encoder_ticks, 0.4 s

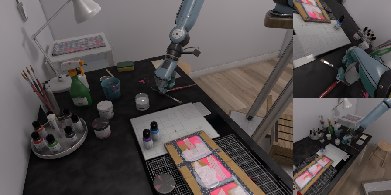R joints -36 58 21 90 46 2 -79, 621 532 41, 0 0 -100, 24 97 0, 9, tips 18 30 106, 18 64 108, 7 43 74, -10 40 66, -21 39 59. Torso joints 673. Camera 329 1211 555, 41 -69 -59, -89 -46 -8
1634,2710,2289,3071,2571,2070,1153,9,18,30,106,18,64,108,7,43,74,-10,40,66,-21,39,59,673

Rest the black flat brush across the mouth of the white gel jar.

1651,2749,2315,3061,2556,2040,1143,9,18,30,106,18,64,108,7,44,74,-10,40,65,-21,40,59,673
